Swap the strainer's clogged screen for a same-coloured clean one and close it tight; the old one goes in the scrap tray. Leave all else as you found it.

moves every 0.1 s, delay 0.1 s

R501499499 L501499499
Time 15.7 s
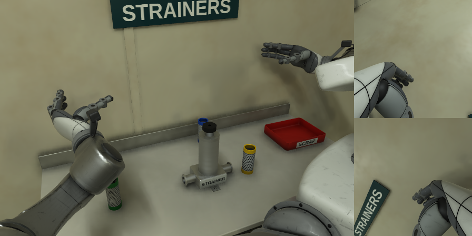C529 R575569476402490484485493599104t509490633i525612635m507613635r489613631e690636454 L438574405512483598599497487104t509510633i525388635m507387635r489387631e457565271

B497504497
B489513489
B479525479
B470536471
B466542467
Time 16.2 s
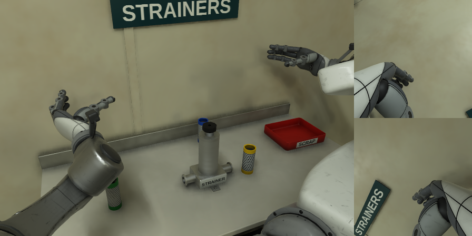C529 R578569471401490487488494599104t509490633i525612635m507613635r489613631e692636444 L439574405515483597599497484104t509510633i525388635m507387635r489387631e454565268

B465543466
B468540468
B474532474
B483520484
hold
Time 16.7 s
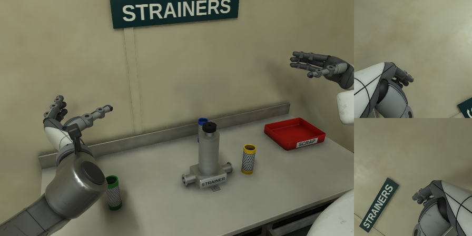C529 R586568442400490499500493600104t509490633i525612635m507613635r489613631e697636406 L440574393527482595596497472104t509510633i525388635m507387635r489387631e440564259

hold
hold
hold
hold
hold
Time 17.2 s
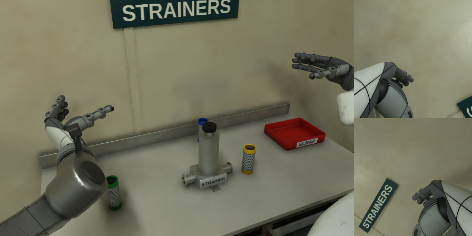C529 R587569442400490499500493600104t509490633i525612635m507613635r489613631e697636403 L441574394527483595596497472104t509510633i525388635m507387635r489387631e439564258

hold
hold
hold
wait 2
Lr500504501
Lr499525499
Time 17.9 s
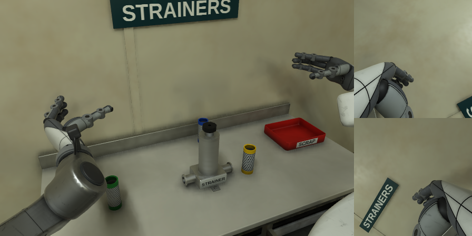C529 R587569442400490499500493600104t509490633i525612635m507613635r489613631e697636402 L441574393527483595596497472104t509510633i525388635m507387635r489387631e439565258

Li501500500r499561478
Lr501561450
Lr502535446
Lr502508466
Lr500499489
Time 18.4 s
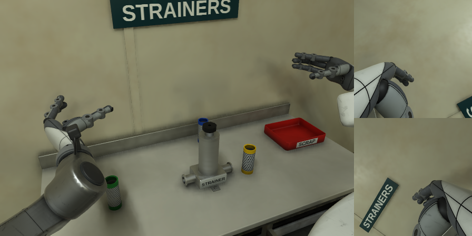C529 R587569442400490499500493600104t509490633i525612635m507613635r489613631e697636402 L441574393527483595596497472104t509510633i526388635m507387635r489457579e439565258

Lr500500496
hold
Rr500496501
Rr499475498
Ri501500500r499439478
